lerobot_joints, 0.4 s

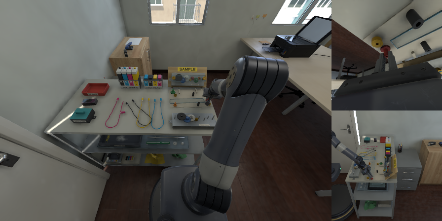R joints 16 36 87 0 25 0, 608 -162 36, 50 -15 -85, 28 96 0, 11. Torso joints 422. Base. Head 0 50. Camera 18 153 594, 64 0 -77, 0 -100 0
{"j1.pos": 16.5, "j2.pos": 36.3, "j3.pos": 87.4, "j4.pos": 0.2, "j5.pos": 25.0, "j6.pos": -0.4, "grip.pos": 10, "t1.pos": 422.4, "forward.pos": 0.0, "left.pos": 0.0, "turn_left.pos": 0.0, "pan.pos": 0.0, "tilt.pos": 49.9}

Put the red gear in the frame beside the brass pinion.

{"j1.pos": 14.9, "j2.pos": 29.1, "j3.pos": 93.0, "j4.pos": -3.2, "j5.pos": 26.8, "j6.pos": 5.2, "grip.pos": 0, "t1.pos": 422.4, "forward.pos": -0.1, "left.pos": 0.0, "turn_left.pos": 0.0, "pan.pos": 0.0, "tilt.pos": 49.9}
